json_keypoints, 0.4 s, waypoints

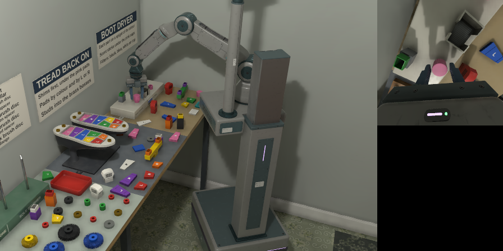R 392 514 84, 0 0 -100, 4 -100 0, 47. Base. Camera -1683 783 1174, 82 -23 -52, -25 -97 3
{"arm": {"points": [392.1, 513.8, 204.3, 391.1, 547.5, 84.4, 393.8, 480.5, 84.3]}, "base": [0.0, 0.0, 0.000]}

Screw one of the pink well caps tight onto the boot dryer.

{"arm": {"points": [392.2, 513.3, 203.8, 365.4, 533.6, 83.9, 419.3, 493.7, 83.8]}}
